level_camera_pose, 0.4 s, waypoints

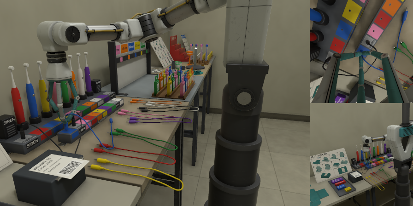R -319 313 781, 0 100 0, 95 0 -30, 1, tips 0 -5 199, 7 4 199, -8 4 200. Base. Camera 391, 0 31 95, 100 1 0
R420578445500600500595500470001t500500500i500500500m500500500 B500500500

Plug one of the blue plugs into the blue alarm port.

R421583445501600499595499470006t500511496i484491494m516491494
